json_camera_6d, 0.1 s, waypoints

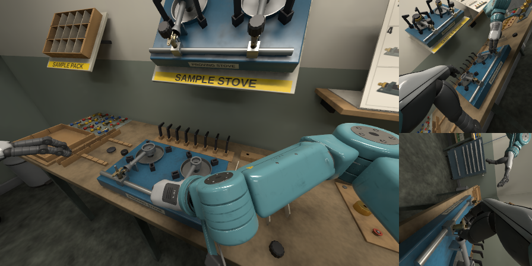R -65 168 360, 3 40 92, -98 -15 9, 4, tips 14 38 123, 20 60 125, 4 54 125. L -384 105 304, 19 71 67, -72 57 -40, 96, tips 16 36 106, 21 -130 107, 4 -130 108. Base. Head 0 33. Camera 438, 0 -84 -54
{"right": {"position": [-0.065, 0.168, 0.360], "rotation": [-0.173, 0.906, -0.385, -0.984, -0.149, 0.093], "gripper": 0.004, "thumb": [0.014, 0.038, 0.123], "index": [0.020, 0.060, 0.125], "middle": [0.004, 0.054, 0.125]}, "left": {"position": [-0.384, 0.105, 0.304], "rotation": [0.672, 0.404, -0.621, -0.716, 0.571, -0.402], "gripper": 0.096, "thumb": [0.016, 0.036, 0.106], "index": [0.021, -0.130, 0.107], "middle": [0.004, -0.130, 0.108]}, "base": [0.000, 0.000, 0.000], "head": [0.000, 0.571]}

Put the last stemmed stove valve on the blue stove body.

{"right": {"position": [-0.064, 0.168, 0.361], "rotation": [-0.175, 0.906, -0.385, -0.984, -0.148, 0.099], "gripper": 0.003, "thumb": [0.014, 0.037, 0.123], "index": [0.021, 0.060, 0.125], "middle": [0.004, 0.054, 0.125]}, "left": {"position": [-0.384, 0.105, 0.303], "rotation": [0.672, 0.404, -0.621, -0.716, 0.571, -0.402], "gripper": 0.096, "thumb": [0.015, 0.036, 0.107], "index": [0.021, -0.129, 0.107], "middle": [0.004, -0.130, 0.108]}, "base": [0.000, 0.000, 0.000], "head": [-0.002, 0.572]}
